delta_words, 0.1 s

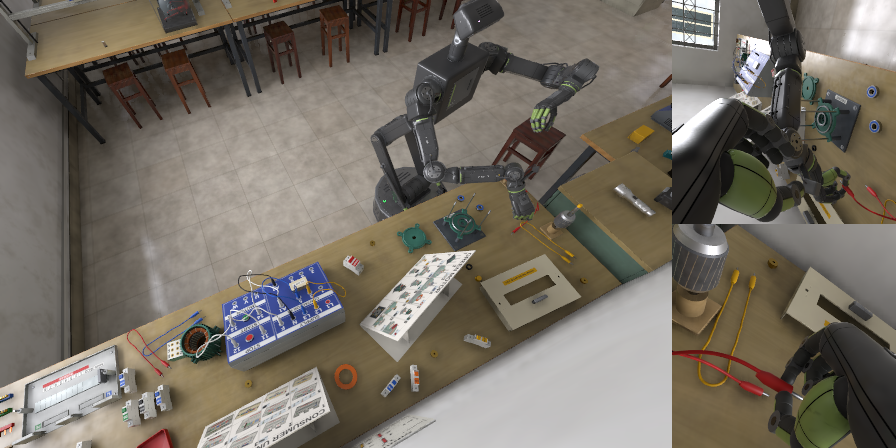R 740 1142 699, 13 99 2, 42 -4 -91, 0, tips 17 36 105, 19 56 107, 7 45 63, -10 42 56, -22 42 51. L 774 871 935, 3 81 -59, 100 1 5, 25, tips 15 -27 124, 21 -67 125, 4 -67 126, -13 -68 122, -27 -70 109. Base. Camera 2018, -4 86 51, 100 4 0

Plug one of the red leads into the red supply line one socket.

R right 9 up 56 near 13 tipaway 1 cw 1 tipright 4t502510495i502491495m500500500r500500500l501499500 L right 0t500501500i500500500m500500500r500501500l500500500 B500500500
